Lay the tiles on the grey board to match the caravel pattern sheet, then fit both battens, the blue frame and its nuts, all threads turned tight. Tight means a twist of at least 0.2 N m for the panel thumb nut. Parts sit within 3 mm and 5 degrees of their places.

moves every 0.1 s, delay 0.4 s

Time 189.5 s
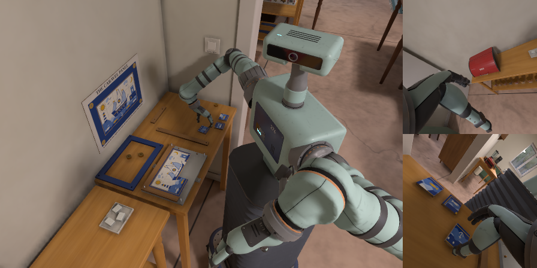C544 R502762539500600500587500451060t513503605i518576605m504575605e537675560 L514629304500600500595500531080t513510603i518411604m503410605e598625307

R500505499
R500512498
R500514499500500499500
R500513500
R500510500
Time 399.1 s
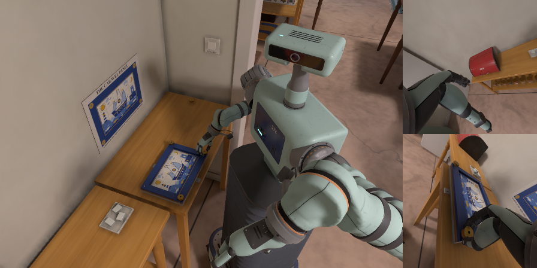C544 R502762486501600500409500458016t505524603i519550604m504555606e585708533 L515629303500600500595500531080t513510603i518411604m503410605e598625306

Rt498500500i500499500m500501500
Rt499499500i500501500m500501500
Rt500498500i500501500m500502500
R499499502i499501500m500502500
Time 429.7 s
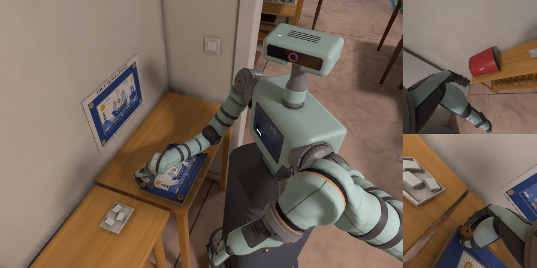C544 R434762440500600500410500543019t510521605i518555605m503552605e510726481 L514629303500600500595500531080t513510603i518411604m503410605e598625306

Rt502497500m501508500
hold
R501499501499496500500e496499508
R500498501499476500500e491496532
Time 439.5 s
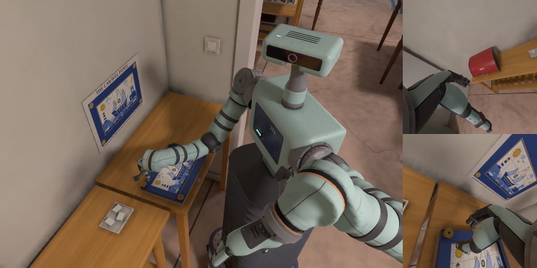C544 R440745442499600499442500582040t512513604i518565606m503566605e510724467 L514629303500600500595500531080t513510603i518411604m503410605e598626306

R502499501500498499500
hold
R501498501500500500500
hold
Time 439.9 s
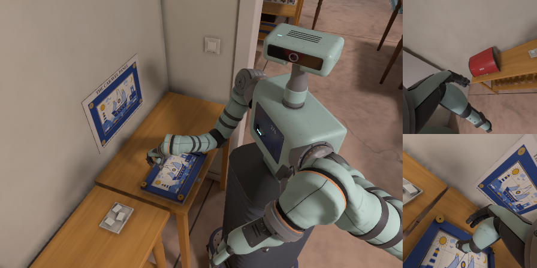C544 R450737446499600499419500558040t512513604i518565606m503566605e516729479 L515629304500600500595500531080t513510603i518411604m503410605e598625307

hold
hold
hold
hold
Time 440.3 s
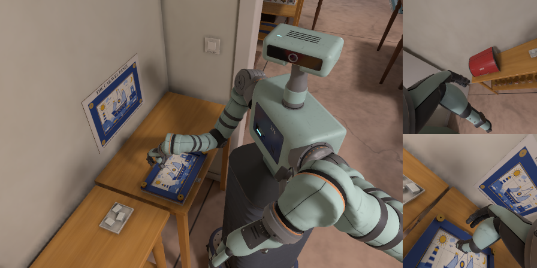C544 R451737446500600500418500557040t512513604i518565606m503566605e517729479 L514629303500600500595500531080t513510603i518411604m503410605e598625306

hold
hold
hold
hold
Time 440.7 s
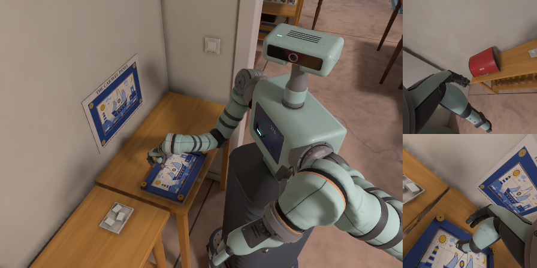C544 R451737446500600500418500557040t512513604i518565606m503566605e517729479 L514629303500600500595500531080t513510603i518411604m503410605e598625306

hold
hold
hold
hold
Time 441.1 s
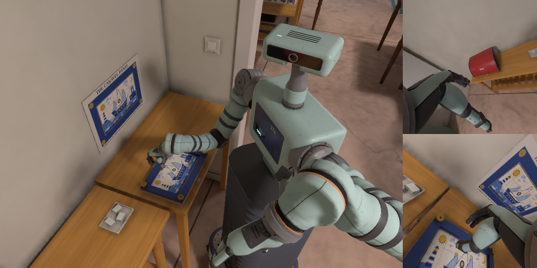C544 R451737446500600500418500557040t512513604i518565606m504566605e517729479 L514629303500600500595500531080t513510603i518411604m503410605e598625307

hold
hold
hold
hold
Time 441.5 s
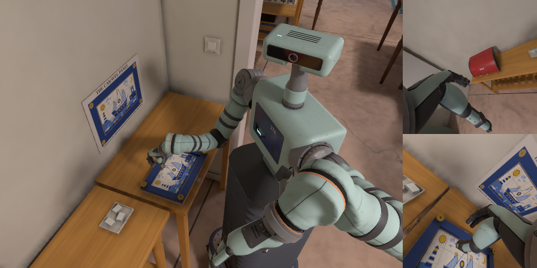C544 R451737446500600500418500557040t512513604i518565606m503566605e517729479 L514629303500600500595500531080t513510603i518411604m503410605e598625306

done
